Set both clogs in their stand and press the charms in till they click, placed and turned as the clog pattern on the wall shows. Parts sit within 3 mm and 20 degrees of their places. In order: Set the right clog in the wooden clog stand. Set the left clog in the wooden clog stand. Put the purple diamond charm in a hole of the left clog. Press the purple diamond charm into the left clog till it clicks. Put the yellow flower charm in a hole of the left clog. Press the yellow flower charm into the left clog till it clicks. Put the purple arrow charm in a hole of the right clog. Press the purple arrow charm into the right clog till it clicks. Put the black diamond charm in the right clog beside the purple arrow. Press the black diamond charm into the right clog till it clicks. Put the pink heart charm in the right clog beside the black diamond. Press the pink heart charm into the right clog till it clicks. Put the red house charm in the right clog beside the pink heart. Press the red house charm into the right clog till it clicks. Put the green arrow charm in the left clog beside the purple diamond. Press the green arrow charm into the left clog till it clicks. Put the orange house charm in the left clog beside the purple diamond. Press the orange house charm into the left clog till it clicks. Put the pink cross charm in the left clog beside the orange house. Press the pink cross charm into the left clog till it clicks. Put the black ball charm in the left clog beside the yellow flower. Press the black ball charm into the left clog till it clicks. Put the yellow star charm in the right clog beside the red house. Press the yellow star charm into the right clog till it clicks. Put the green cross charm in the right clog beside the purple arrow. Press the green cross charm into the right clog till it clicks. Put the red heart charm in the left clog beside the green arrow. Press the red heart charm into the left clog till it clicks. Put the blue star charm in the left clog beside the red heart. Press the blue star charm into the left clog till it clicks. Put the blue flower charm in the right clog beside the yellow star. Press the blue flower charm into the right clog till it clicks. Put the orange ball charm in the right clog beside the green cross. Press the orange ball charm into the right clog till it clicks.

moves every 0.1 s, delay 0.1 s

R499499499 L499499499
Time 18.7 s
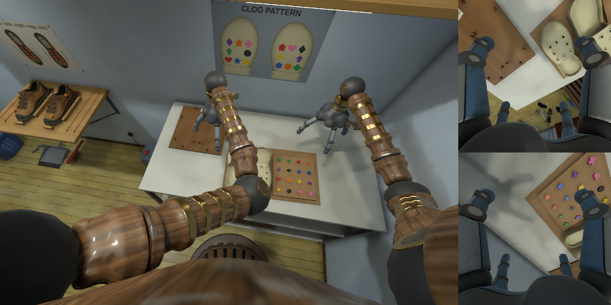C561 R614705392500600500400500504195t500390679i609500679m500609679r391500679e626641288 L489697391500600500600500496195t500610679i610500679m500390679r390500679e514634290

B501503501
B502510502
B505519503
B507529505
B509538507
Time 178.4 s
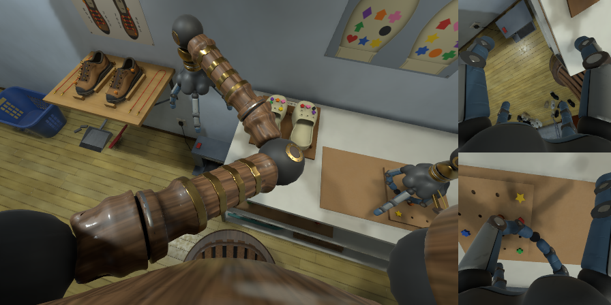C561 R663692313500600500439500579019t500481663i637500665m500520663r363500665e672552234 L474649384500600500600500496195t500610679i610500679m500390679r390500679e529605301

R462490539500489500500t500502499m500498499r501500501
R463489539500489500500
R462489539501490501500e496502544
R463489539501490501500
R463489539500489500500
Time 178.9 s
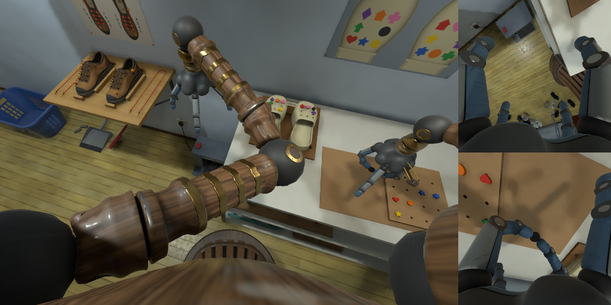C561 R643688335500600500425500566019t500482663i637500665m500520663r363500665e671552256 L474649384500600500600500496195t500610679i610500679m500390679r390500679e529605300

R463491539500489500500
R463491539501489500500
R463492539501489500500e486504545
R462493538500489500500
R462493539500489500500
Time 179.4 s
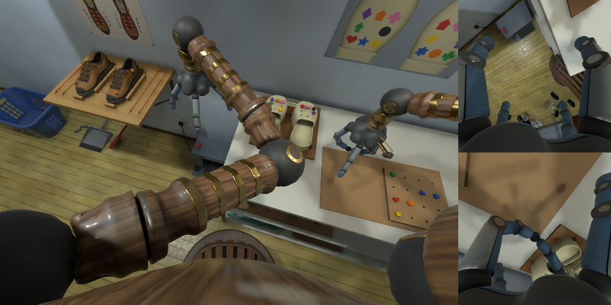C561 R624683357500600500412500548019t500482663i637500665m500520663r363500665e666553279 L474649384500600500600500496195t500610679i610500679m500390679r390500679e529604300

R463494539501490500500
R462496539501490500500e477509545
R462497539501489500500
R462498540501489500500
R462499539501489500500
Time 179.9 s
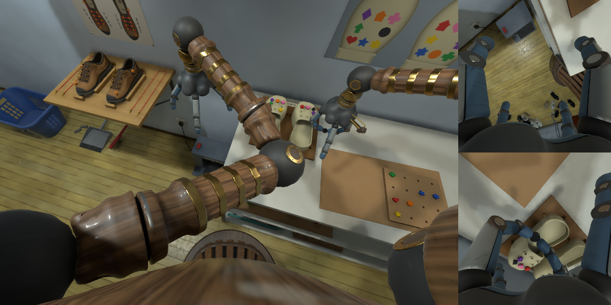C561 R604682379500600500404500529019t500482663i637500665m500520663r363500665e655557302 L474650384500600500600500496195t500610679i610500679m500390679r390500679e529605300

R463498539501489500500e468511541
R463498539501489500500
R462497540501489500500
R462498539501490499500
R463499538501490499500e461512533
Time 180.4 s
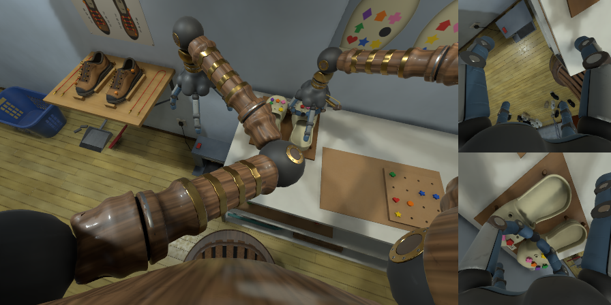C561 R584681401500600499400500509019t500482663i637500665m500520663r363500665e639563322 L474649383500600500600500496195t500610679i610500679m500390679r390500679e530605299

R464499538501489500500e458512533
R466499535501489500500e459513529
R474503525501491500500
R485505515502494500500
R494504506502497500500
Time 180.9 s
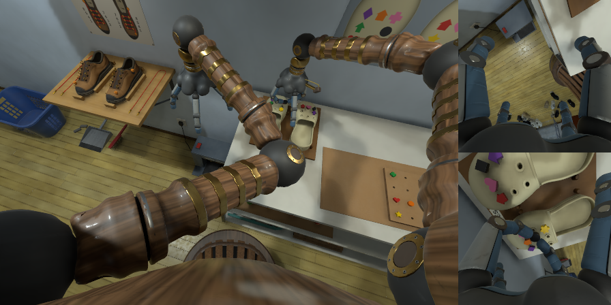C561 R568682419500600499400500490019t500482663i637500665m500520663r363500665e619569337 L474649383500600500600500496195t500610679i610500679m500390679r390500679e530605299

hold
hold
hold
R499504499
R500509500
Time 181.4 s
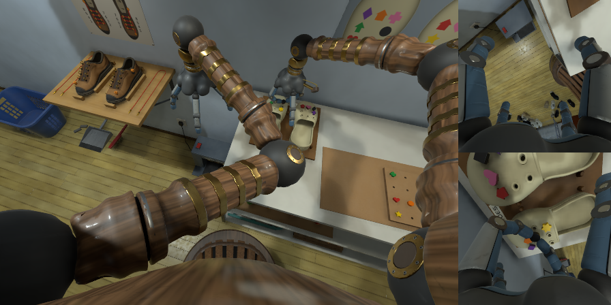C561 R567683420500600500401500489019t500482663i637500665m500520663r363500665e617570338 L474649383500600500600500496195t500610679i610500679m500390679r390500679e530605299

R500510500
R499509499
R499507499
R499504499
R499503499
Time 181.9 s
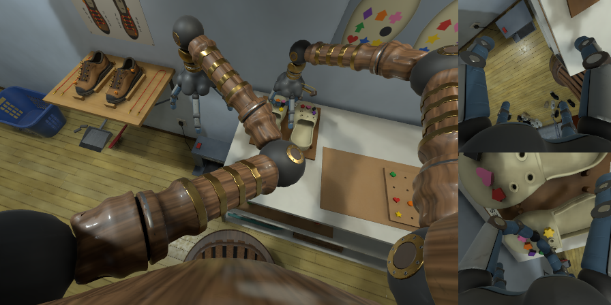C561 R567689420500600500401500489019t500482663i637500665m500520663r363500665e616574338 L474649383500600500600500496195t500610679i610500679m500390679r390500679e530605299

R499503499
R499501499
hold
hold
Rt500501500m500499499
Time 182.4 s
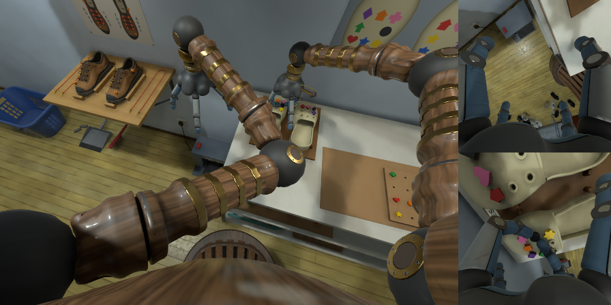C561 R567690420500600500401500489019t500482663i637500665m500520663r363500665e616575338 L474649383500600500600500496195t500610679i610500679m500390679r390500679e530605299

Rt500500499m500499500
Rt500499500m500501500
Rt500498500m500502500
Rt500497500m500503500
Rt500497500m500503500
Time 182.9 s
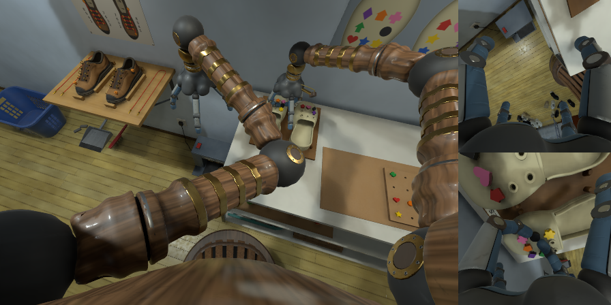C561 R567690420500600500401500489022t500480663i637500665m500521663r363500665e616575338 L474649383500600500600500496195t500610679i610500679m500390679r390500679e530605299

Ri503500497m500502500r497500497
Ri506500495r494500495
R499496499t500499500i507500494r493500494
R499491499i506500495r494500495e496495503
R502490499i504500497r496500497e497495503
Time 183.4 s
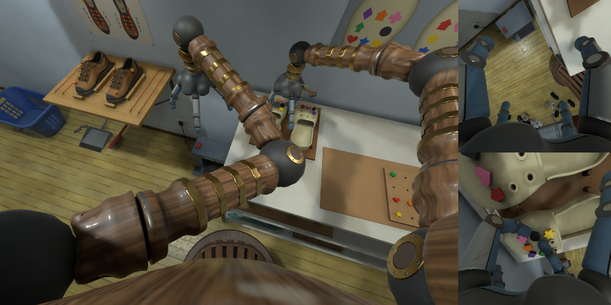C561 R567689420500600500401500489027t500477663i643500660m500523663r358500661e616575338 L474649383500600500600500496195t500610679i610500679m500390679r390500679e530605299

R508493499r497500498
R512498499499500500500
R511499500
R506503500
R501506499r499500499
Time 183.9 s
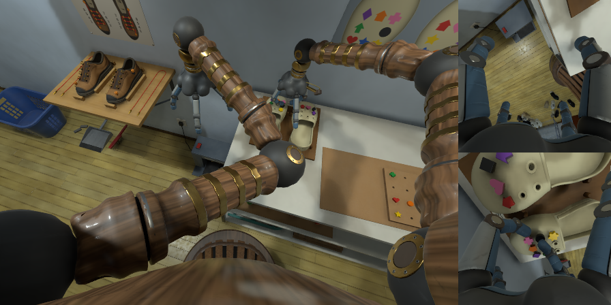C561 R572688421500600500401500489027t500477663i646500658m500523663r355500659e618574337 L474649383500600500600500496195t500610679i610500679m500390679r390500679e530605299

R497507499
R497508499
R497510498r498500498
R499510498m500504505
R500509499m500506507
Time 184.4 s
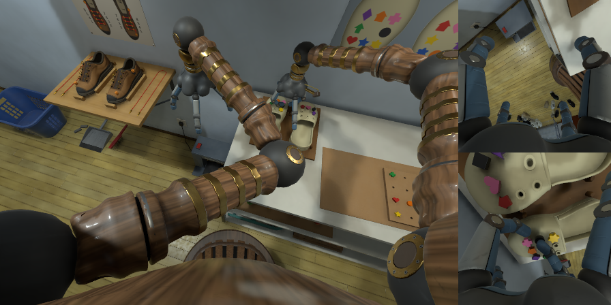C561 R571691421499600500401499489022t500477663i646500658m500518657r356500659e618576338 L474649384500600500600500496195t500610679i610500679m500390679r390500679e530605300

Rm500507509
Rm499509510
Rm498510511
Rm498511512
R501502498t500497500m498516513
R500492498m497518513e497493503
R503484493m498518512
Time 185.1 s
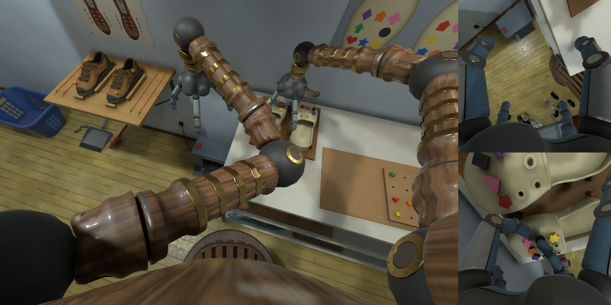C561 R571690422499600500401499489024t500476663i646500658m501520660r356500659e618576338 L474650384500600500600500496195t500610679i610500679m500390679r390500679e530605300

R507477486m498515508
R517477475m500502500
R526484464m501492494e532483479
R532493457500501500500m502490493
R534498456m501492494
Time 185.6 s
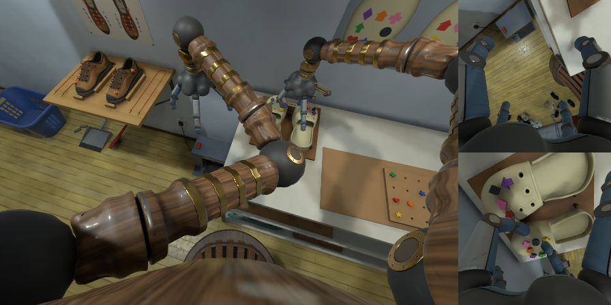C561 R578681411500600500401500489041t500474663i646500658m499534669r356500659e630566330 L474649383500600500600500496195t500610679i610500679m500390679r390500679e530605299

R534501456e533492470
R533502457499501500500
R533501456
R533501455
R534501456e525494465
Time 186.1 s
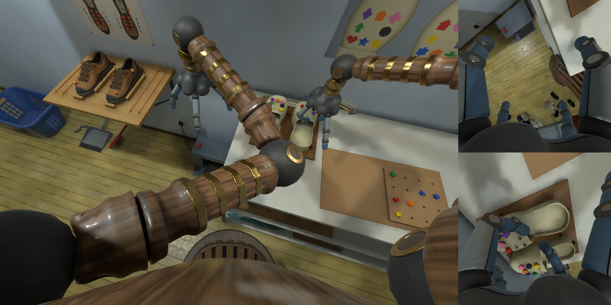C561 R597681388500600501400500490033t500474663i646500658m500526663r356500659e649560311 L474649383500600500600500496195t500610679i610500679m500390679r390500679e530605299

R534502456499501500500e523492464
R533503456e521493463
R533504456e519496463
R533504457e518496461
R533505456499501500500e516496461
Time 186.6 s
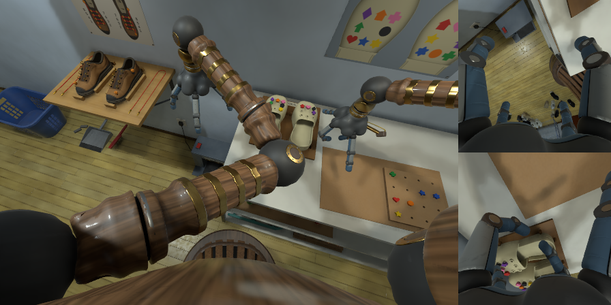C561 R615683364500600501400500491033t500474663i646500658m500526663r356500659e662555290 L474649384500600500600500496195t500610679i610500679m500390679r390500679e529605300

R533508456
R533508457500501500500
R533509457
R532509457e508497462
R532510457499501499500
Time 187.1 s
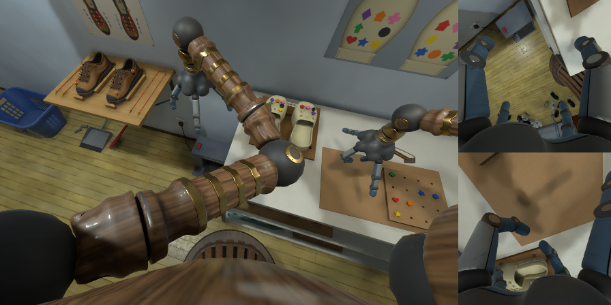C561 R634688341500600501400500492033t500474663i646500658m500526663r356500659e670554266 L474650384500600500600500496195t500610679i610500679m500390679r390500679e529605300

R532510457
R532511457500501500500
R533511456e502499462
R533511457e500500467
R533510457500501499500e499501468
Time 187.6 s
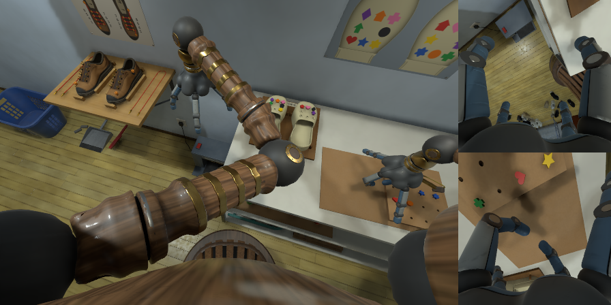C561 R654695316500600500400500493033t500474663i646500658m500526663r356500659e672552240 L474649384500600500600500496195t500610679i610500679m500390679r390500679e529605300

R531511458e498502469
R530511460500501500500
R525512466
R517512478
R508510488
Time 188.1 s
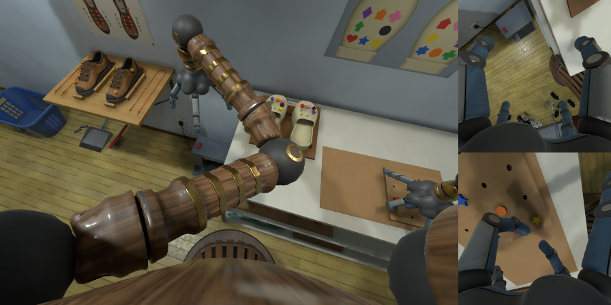C561 R669700297499600500400500495033t500474663i646500658m500526663r356500659e671551226 L474648384500600500600500496195t500610679i610500679m500390679r390500679e529604301

R502504496
hold
hold
hold
R499504499
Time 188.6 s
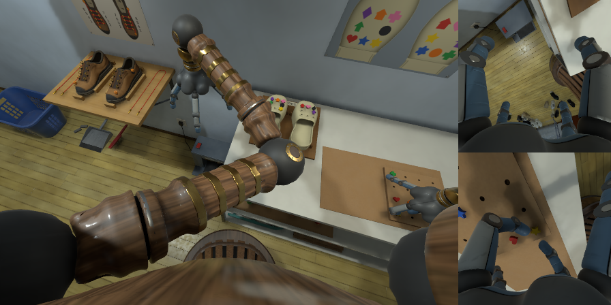C561 R671703294500600500400500495033t500474663i646500658m500526663r356500659e671553225 L473648384500600500600500496195t500610679i610500679m500390679r390500679e529604301

R499510499
R498511499
R499509499
R499507499500499499500
R499505499
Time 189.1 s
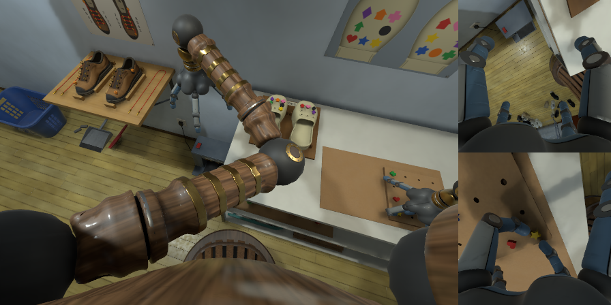C561 R671707294500600500400500495033t500474663i646500658m500526663r356500659e671557225 L474648384500600500600500496195t500610679i610500679m500390679r390500679e529604301

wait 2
R499499499
hold
Rt500503500m500497500r498500498
Rt500505500m500495500
Rt500505500
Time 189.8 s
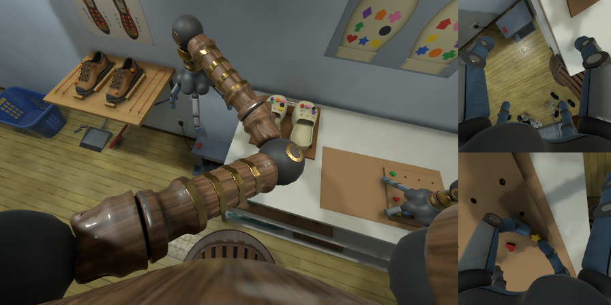C561 R671709294500600500400500494030t500475663i646500658m500525663r356500660e671559226 L474648384500600500600500496195t500610679i610500679m500390679r390500679e529604301

Rt500505500m500495500
Rt500505500m500495500
Rt500505500m500495500
Rt500501499m500498499
Ri497500502m500498498r500500499
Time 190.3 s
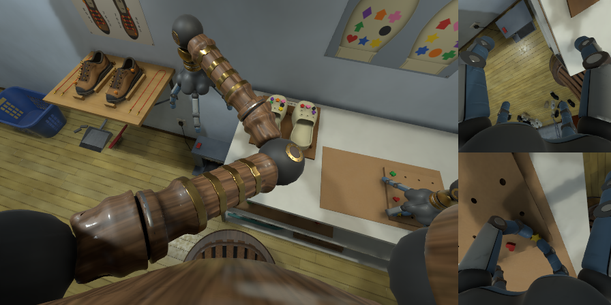C561 R671708294500600500400500494019t500481664i646500658m500520664r357500660e671558226 L474648384500600500600500496195t500610679i610500679m500390679r390500679e529604301

R499499499i496500503r501500500
R499495499i495500504r501500501
R499491499i495500504
R499488499
R497485501i496500503r499500499
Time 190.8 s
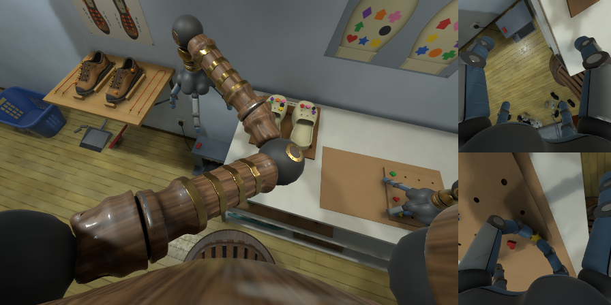C561 R671706294501600500400501494020t500480663i639500663m500520663r359500662e671556225 L473648384500600500600500496195t500610679i610500679m500390679r390500679e529604301

R492480508
R486475518e501484514
R479476529e502488523
R473481537m500499499r502500501e503494530
R470486541e502500537
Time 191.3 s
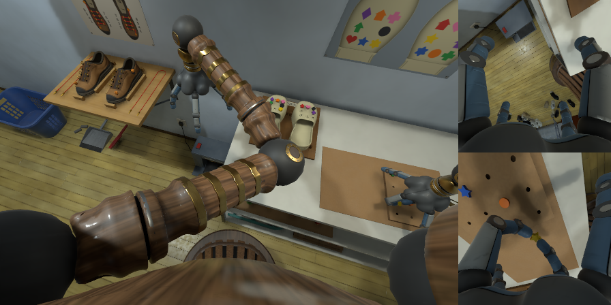C561 R663695306501600500400501494020t500480663i637500665m500520663r360500663e671550233 L473649384500600500600500496195t500610679i610500679m500390679r390500679e529605301

R470487542e502501537
R470489542t500502499m500498499r502500501e501504537
R470488542e499505540
R469489541500501501500e497506541
R470488542e496504540
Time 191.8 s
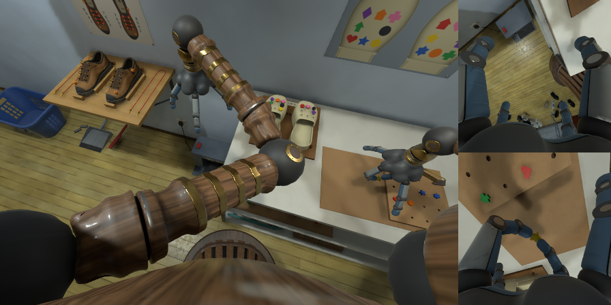C561 R648689327500600500400500494020t500481663i637500665m500520663r364500665e672550250 L474648384500600500600500496195t500610679i610500679m500390679r390500679e529604301

R470488541
R470489542
R470489542
R470489542e488505544
R469489542e486504544
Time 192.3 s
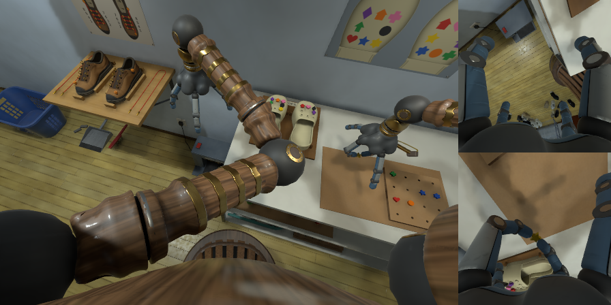C561 R633684350500600500400500495020t500481663i637500665m500520663r364500665e668552271 L474648384500600500600500496195t500610679i610500679m500390679r390500679e529604300

R470491542e485506542
R469494541
R470496542
R469498542e478513543
R469498542e476511542
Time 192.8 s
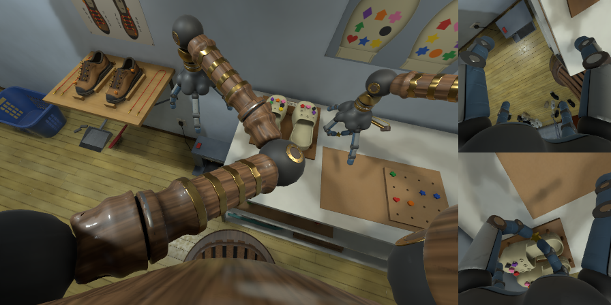C561 R617681374500600499400500495020t500481663i637500665m500520663r364500665e660555293 L474649384500600500600500496195t500610679i610500679m500390679r390500679e529604300

R469498542e474512541
R470498543
R469498542
R470498541
R471498540e468512534
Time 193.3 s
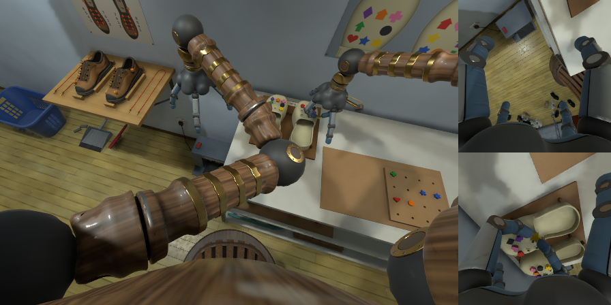C561 R600680397500600499400500495020t500481663i637500665m500520663r364500665e646561314 L474648384500600500600500496195t500610679i610500679m500390679r390500679e530604300

R473500537e467511532
R479503528
R487505516
R495503506
R498500500
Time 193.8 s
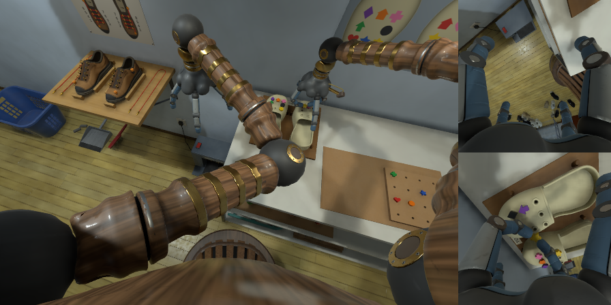C561 R590682413500600499400500495020t500481663i637500665m500520663r364500665e633566327 L474648383500600500600500496195t500610679i610500679m500390679r390500679e530604299

hold
hold
R499504499
R500509499
R500511499e494509504
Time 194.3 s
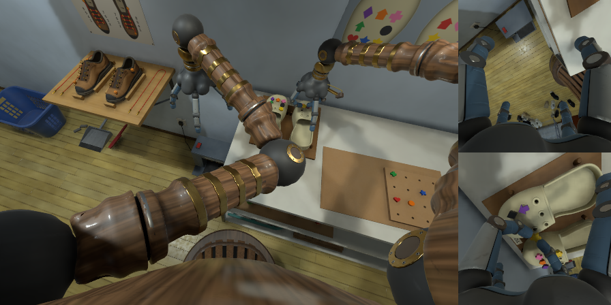C561 R590684413500600500400500495020t500481663i637500665m500520663r364500665e632567328 L474648383500600500600500496195t500610679i610500679m500390679r390500679e530604300

R500509499
R499506499
R498505498
R499503499
R499503499
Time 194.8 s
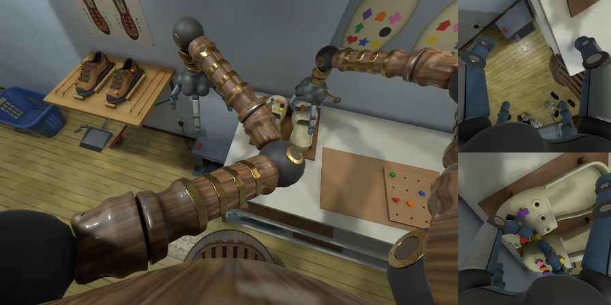C561 R590689413500600500400500495020t500481663i637500665m500520663r364500665e631571329 L474649383500600500600500496195t500610679i610500679m500390679r390500679e530605299

hold
hold
hold
Rt500501500m500499499
Rt500499500m500499500
Rm500501500
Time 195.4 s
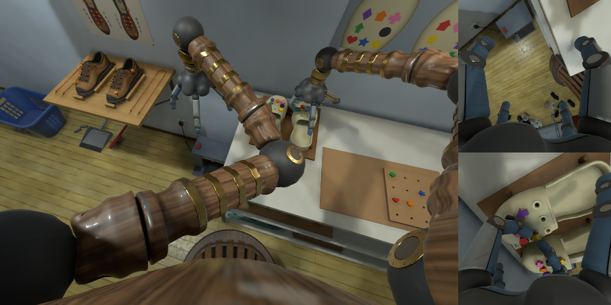C561 R590690413500600500400500495020t500481663i637500665m500521663r364500665e631572329 L474649383500600500600500496195t500610679i610500679m500390679r390500679e530605299

Rt500498500m500502500
Rt500498500m500503500
Rt500497500m500503500
Ri504500497m500502500r496500497
Ri506500495r493500495
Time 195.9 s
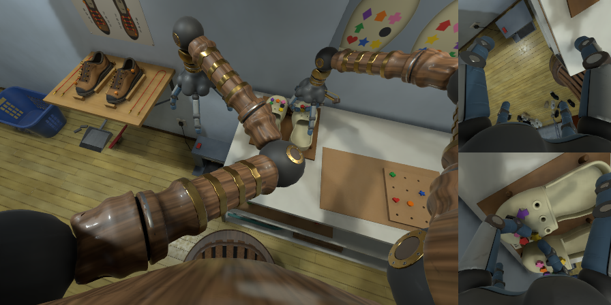C561 R590690413500600500400500495027t500477663i637500665m500523663r364500665e631572329 L474649383500600500600500496195t500610679i610500679m500390679r390500679e530605299

R499496499i507500494r493500495
R499492499i506500496r494500496
R502491499i504500497r497500497
R508493499500501500500
R512496499r499500499
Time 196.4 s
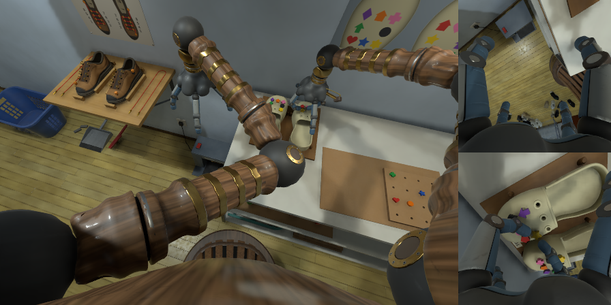C561 R591688413500600500400500495028t500477663i646500658m500524663r356500660e632571328 L474649383500600500600500496195t500610679i610500679m500390679r390500679e530605299

R511500500r495500496
R506503499r495500496
R500506499e495503503
R497507499e494505504
R497509499
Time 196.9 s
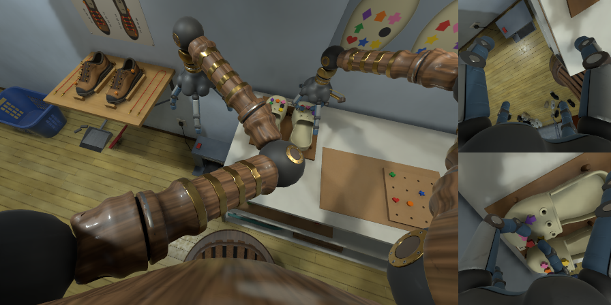C561 R595689413499600500400499496026t500477663i646500658m500522661r355500658e633572327 L474650383500600500600500496195t500610679i610500679m500390679r390500679e529605299

R498510498
R499509498m499505506
R500509498m499507508
Rm499508509
Rm499510511
Rm499511512
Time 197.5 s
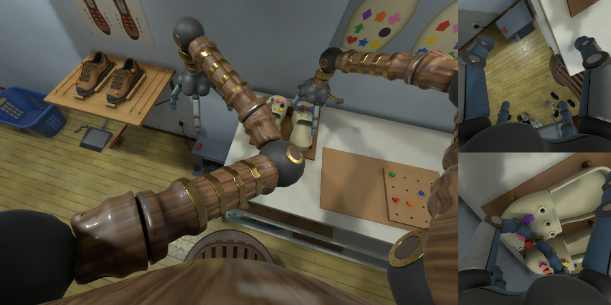C561 R594691414499600500400499496022t500477663i646500658m501518657r355500659e633573328 L474649384500600500600500496195t500610679i610500679m500390679r390500679e530605300

Rm498513513
R501503498t500498499m498516513
R501494498t500498500m498518514
R503485496500499498500m498518513
R507478491500498499500m499516509e507484496
R516478482500497499500m500507503
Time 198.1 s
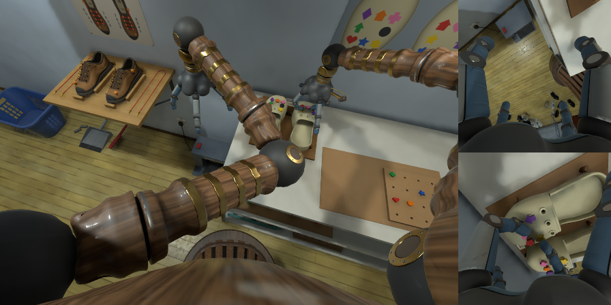C561 R595686412500600500400500495039t500475663i646500658m499533670r355500659e634571326 L474650383500600500600500496195t500610679i610500679m500390679r390500679e529605299

R528484472500496499500m501493494
R536493466500495500500m501489492e528493472
R540498466500495500500m501490493e527495470
R539501465499495500500e525496471
R538501465499495500500
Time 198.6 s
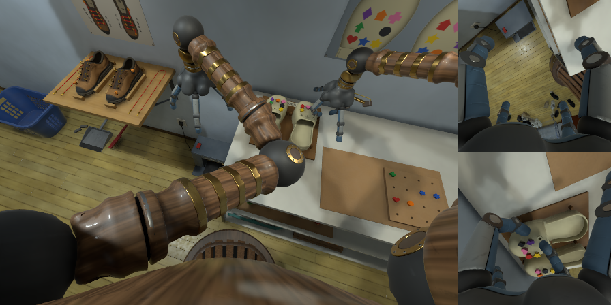C561 R613681397500600501401501486033t500475663i646500658m500527664r355500659e647562313 L474649384500600500600500496195t500610679i610500679m500390679r390500679e529605299

R538502465499495500500m500499499
R538503465500496500500e520501469
R538505465500496500500e518501469
R538506465500495500500e516503470
R538508466500495500500e515503468
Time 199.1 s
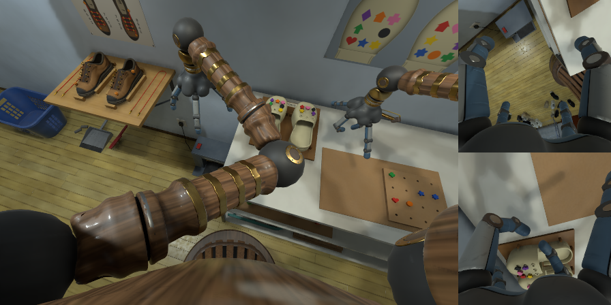C561 R636685377500600501403500476032t500475663i646500658m500526663r355500659e662561290 L474650384500600500600500496195t500610679i610500679m500390679r390500679e529605300

R538509466499495500500e513505470
R538510466499495500500e512507469
R537511466500496500500e510506471
R537513466500496499500e509506473
R537513466500495499500e508508474
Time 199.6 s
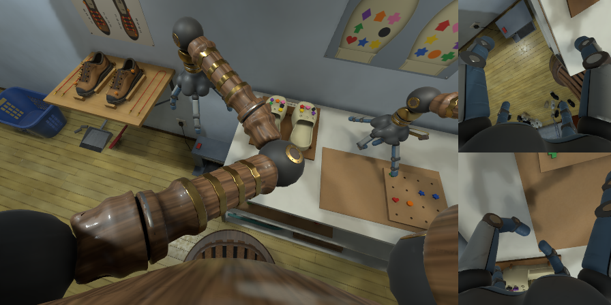C561 R657691359500600500405500467032t500474663i646500658m500526663r355500659e668561272 L474650384500600500600500496195t500610679i610500679m500390679r390500679e529605300

R536513467500495500500e507511473 Le499501502
R537514466500495500500e506513472
R536514468500495499500e504511477
R534515469500496499500e503513479
R527514475500496499500r498500498e501513485
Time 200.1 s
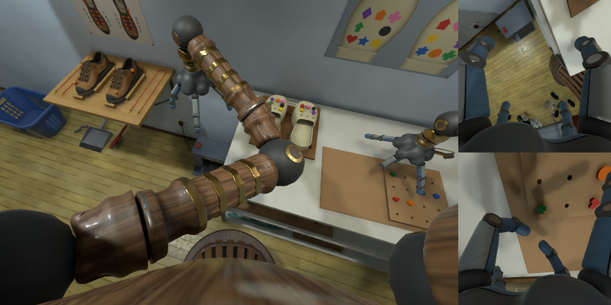C561 R676698343500600500409500459032t500475663i646500658m500526663r355500659e671565259 L473649384500600500600500496195t500610679i610500679m500390679r390500679e529605300

R516515483500497500500e500513492
R508509492500498499500
R502505497500499499500
hold
R498498499
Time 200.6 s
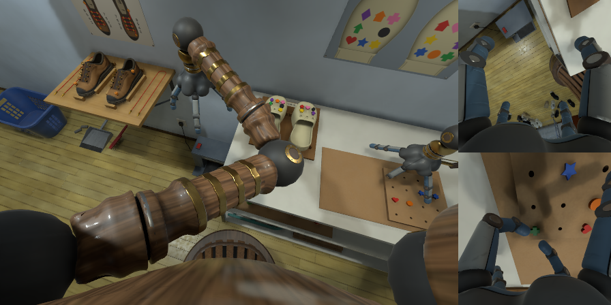C561 R683705337500600500411500455032t500474663i646500658m500526663r356500659e671570254 L473650384500600500600500496195t500610679i610500679m500390679r390500679e529605300

hold
R499501499
R499507499500499500500
R499510499
R499510499
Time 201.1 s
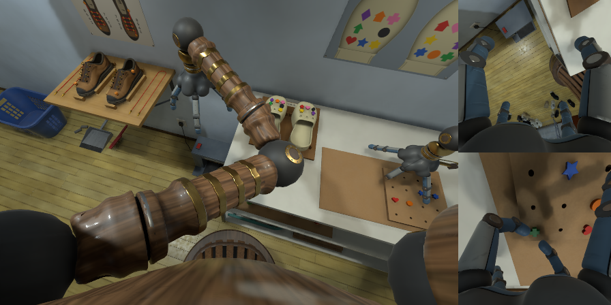C561 R682707337500600500411500454032t500474663i646500658m500526663r356500659e671571255 L474650384500600500600500496195t500610679i610500679m500390679r390500679e529605300

R499508499
R498505499
R499502499
hold
hold
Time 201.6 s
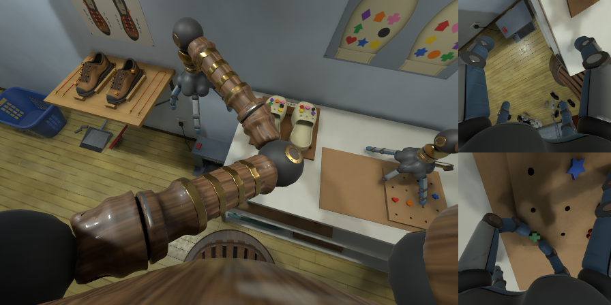C561 R682710337500600500411500454032t500474663i646500658m500526663r356500659e671575255 L473650384500600500600500496195t500610679i610500679m500390679r390500679e529605300

hold
Rt500505500m500495500r498500498
hold
R500499499t500505500m500495500
Rt500505500m500495500
Rt500505500m500495500
Rt500501499m500499499
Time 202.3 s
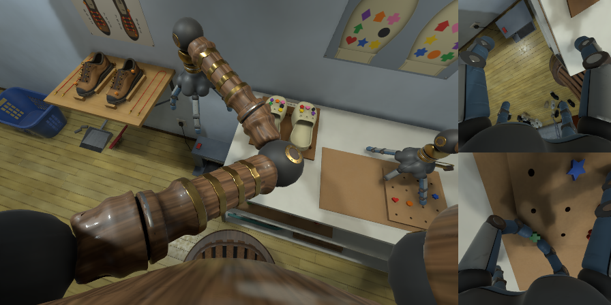C561 R683710337500600500411500454021t500480663i646500658m500521663r357500660e671575255 L473650384500600500600500496195t500610679i610500679m500390679r390500679e529605300

Ri497500503m500498498r499500499
Ri495500504r501500500
R499497499t500501499i495500504r501500501
R499492499
R499488500i496500503r499500499
